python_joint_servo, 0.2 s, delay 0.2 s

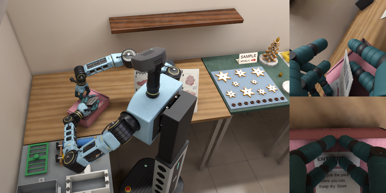R joints 97 -3 -112 54 -76 73 -40, 565 26 94, 10 0 -100, 7 -100 0, 3, tips 19 -10 131, 19 9 131, -19 9 131, -19 -9 131. L joints 39 48 -62 95 -23 45 116, 463 25 135, 7 -100 0, -64 -4 -77, 27, tips 18 21 131, 19 -22 131, -19 -19 131, -19 22 130. Torso joints 713. Base. Camera -394 762 1351, 37 -57 -73, -82 -57 3
right.servo_j([1.694, -0.044, -1.948, 0.944, -1.318, 1.279, -0.692])
right.gripper.move(0.003)
right.move_thumb(0.019, -0.010, 0.131)
right.move_index(0.019, 0.009, 0.131)
right.move_middle(-0.019, 0.009, 0.131)
right.move_ring(-0.019, -0.009, 0.131)
left.servo_j([0.687, 0.840, -1.089, 1.658, -0.407, 0.788, 2.030])
left.gripper.move(0.027)
left.move_thumb(0.018, 0.021, 0.131)
left.move_index(0.019, -0.022, 0.131)
left.move_middle(-0.019, -0.019, 0.131)
left.move_ring(-0.019, 0.022, 0.130)
torso.move(0.713)
base.move(0.000, 0.000, 0.000)

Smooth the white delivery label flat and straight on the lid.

right.servo_j([1.688, -0.043, -1.955, 0.951, -1.325, 1.266, -0.685])
right.move_thumb(0.018, -0.010, 0.131)
right.move_index(0.019, 0.010, 0.131)
right.move_middle(-0.019, 0.011, 0.132)
right.move_ring(-0.019, -0.012, 0.132)
left.servo_j([0.685, 0.848, -1.088, 1.672, -0.405, 0.784, 2.033])
left.gripper.move(0.024)
left.move_thumb(0.019, 0.020, 0.131)
left.move_index(0.019, -0.021, 0.131)
left.move_ring(-0.019, 0.022, 0.132)
